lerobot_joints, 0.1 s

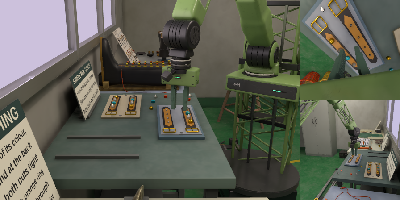R joints -1 38 108 0 34 -16, 821 9 847, 0 0 -100, 30 -95 1, 26. Torso joints 553. Base. Camera 1618 528 1181, -74 -60 -30, -63 78 0
{"j1.pos": -0.7, "j2.pos": 38.5, "j3.pos": 107.7, "j4.pos": -0.4, "j5.pos": 33.7, "j6.pos": -16.3, "grip.pos": 25, "t1.pos": 553.3, "forward.pos": 0.0, "left.pos": 0.0, "turn_left.pos": 0.0}

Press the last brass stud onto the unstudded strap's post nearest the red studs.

{"j1.pos": 2.8, "j2.pos": 37.7, "j3.pos": 109.6, "j4.pos": -0.5, "j5.pos": 32.6, "j6.pos": -1.3, "grip.pos": 25, "t1.pos": 553.4, "forward.pos": 0.2, "left.pos": 0.0, "turn_left.pos": 0.0}
